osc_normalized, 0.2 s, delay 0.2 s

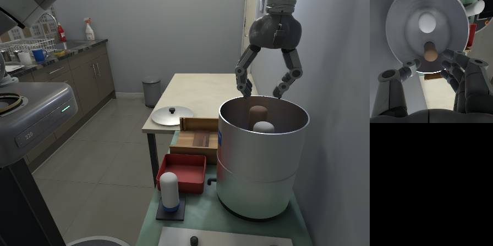R 655 208 333, -7 1 -100, -98 16 7, 52, tips 0 -39 176, 30 37 178, 0 36 178, -30 36 178. Base. Camera 537 -372 547, -14 86 -49, 99 13 -4

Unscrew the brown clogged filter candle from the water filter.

[-0.002, 0.001, -0.127, 0.000, 0.000, 0.000, 0.32, 0.000, 0.000, 0.000, 0.000, 0.000, 0.000, 0.000, 0.000, 0.000, 0.000, 0.000, 0.000, 0.000, 0.000, 0.000]
